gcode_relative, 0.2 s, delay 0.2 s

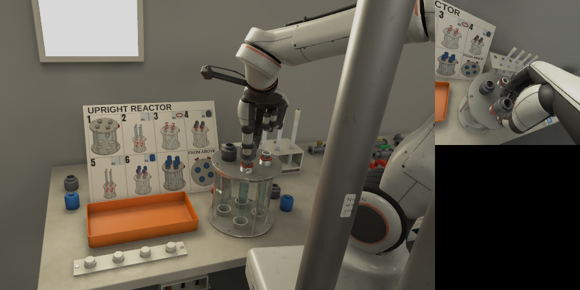R 395 147 262, 0 0 -100, 92 -39 0, 32, tips 21 38 176, 35 91 178, 9 91 177, -14 61 80, -31 60 72. Base. Camera -405 374 642, 89 -16 -42, -15 -99 7

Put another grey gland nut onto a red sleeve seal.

G91 G1 X0.2 Y0.6 Z-11.9 A0.0 B0.0 C0.0 S17.4
